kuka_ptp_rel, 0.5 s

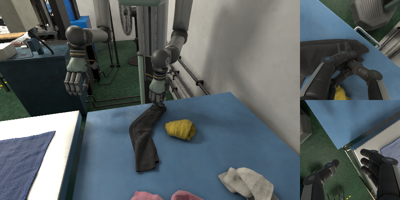R joints 1 2 -14 110 -9 -88 15, 525 -126 981, 37 6 -93, 92 14 37, 50, tips 0 -35 145, 23 32 146, 0 33 147, -23 33 146. L joints -12 -4 3 109 -22 -97 -7, 385 209 885, 1 0 -100, -90 43 -1, 0, tips 0 3 142, 23 4 141, 0 -13 148, -23 7 141. Torso joints 936. Base. Camera 959 381 1378, -73 -28 -62, -34 94 -2

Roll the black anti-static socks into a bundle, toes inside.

R: GRIP(50.0)
L: PTP_REL {A1 3.12, A2 -0.41, A3 -0.52, A4 -2.18, A5 0.50, A6 -5.15, A7 0.05}
L: SET_thumb({thumb_x 0.0, thumb_y -1.2, thumb_z -1.0})
L: SET_index({index_x 0.0, index_y 1.4, index_z 0.7})
L: SET_middle({middle_x 0.0, middle_y 1.0, middle_z -0.2})
